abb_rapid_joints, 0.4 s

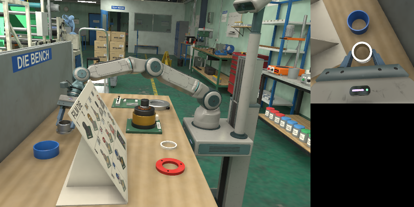R joints -10 59 22 44 9 57 -56, 765 326 67, 19 53 -83, 94 -34 0, 57. Torso joints 428. Base. Camera 499 1352 471, -10 -96 -28, -99 8 6
MoveAbsJ [-9.5,59.4,22.3,43.7,8.9,57.2,-56.1], vmax, fine, tool0;
g_MoveTo 56.8;
Set_torso [427.9];
Set_base [0.0,0.0,0.0];

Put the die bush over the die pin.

MoveAbsJ [-5.8,38.9,19.0,68.7,12.1,46.6,-44.1], vmax, fine, tool0;
g_MoveTo 46.5;
